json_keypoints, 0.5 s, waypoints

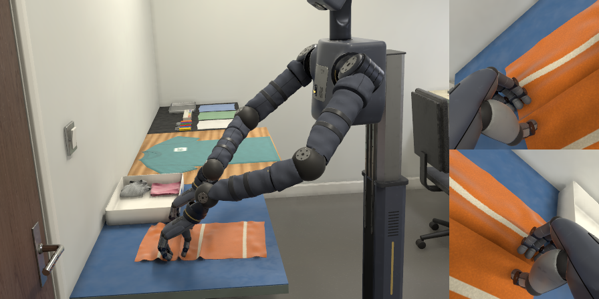R 612 13 16, 2 0 -100, 98 -20 2, 24, tips 15 27 124, 21 66 125, 4 67 126, -13 67 122, -27 69 109. L 653 219 16, 1 -5 -100, -98 20 -2, 24, tips 15 -27 124, 21 -66 126, 4 -67 125, -13 -67 122, -28 -69 109. Base. Camera 700 1752 748, -13 -96 -26, -99 15 -6
{"right": {"points": [610.1, 13.1, 136.2, 590.6, 17.1, 15.8, 633.9, 8.3, 16.6], "thumb": [14.9, 27.2, 124.1], "index": [20.6, 66.3, 125.3], "middle": [4.1, 66.6, 125.5], "ring": [-12.8, 66.6, 121.7], "little": [-27.5, 68.6, 109.0]}, "left": {"points": [652.6, 225.4, 135.6, 631.5, 223.3, 15.4, 675.0, 214.4, 16.2], "thumb": [14.9, -27.1, 124.3], "index": [21.1, -66.5, 125.6], "middle": [4.1, -66.6, 125.1], "ring": [-12.7, -67.0, 121.7], "little": [-27.8, -68.8, 109.2]}, "base": [0.0, 0.0, 0.000]}

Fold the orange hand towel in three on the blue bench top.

{"right": {"points": [583.4, 19.6, 167.4, 547.6, 26.9, 46.8, 623.5, 11.5, 48.2], "thumb": [14.9, 10.7, 124.1], "index": [20.6, 83.7, 125.3], "middle": [4.1, 83.1, 125.6], "ring": [-12.8, 82.1, 121.7], "little": [-26.5, 83.1, 109.0]}, "left": {"points": [626.3, 236.6, 166.4, 588.2, 232.2, 46.2, 664.5, 216.8, 47.8], "thumb": [14.9, -9.8, 124.3], "index": [21.1, -83.8, 125.6], "middle": [4.1, -82.9, 125.1], "ring": [-12.7, -83.9, 121.8], "little": [-26.8, -83.1, 109.3]}}
